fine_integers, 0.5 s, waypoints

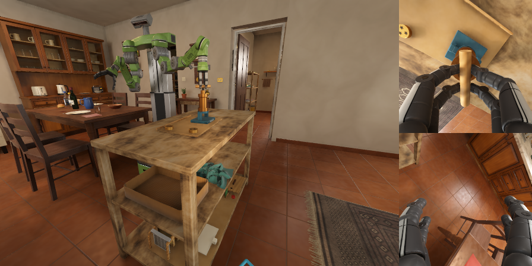R 452 -104 1107, 70 0 -71, 59 -55 58, 126, tips 18 -74 147, 18 74 147, -18 74 147, -18 -74 147. L 302 737 1065, 0 0 -100, -83 -55 0, 9, tips 19 12 145, 18 -13 145, -18 -12 145, -18 12 144. Base. Camera 1260 1237 1083, -83 -46 -30, -48 88 -2
45166,-10413,110709,23044,12379,9519,12610,1842,-7386,14666,1842,7371,14671,-1842,7371,14671,-1842,-7369,14672,30208,73698,106501,-27632,14880,-16,854,1857,1161,14458,1842,-1293,14466,-1842,-1219,14469,-1842,1248,14441,0,0,0

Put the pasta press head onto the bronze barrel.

45152,-10402,110720,23058,12375,9531,12610,1842,-7383,14668,1842,7366,14673,-1842,7366,14673,-1842,-7364,14674,30288,73746,106891,-22458,21958,-33,0,1849,-1354,12981,1842,2477,11998,-1842,2531,11997,-1842,-2463,12044,-69,3,0
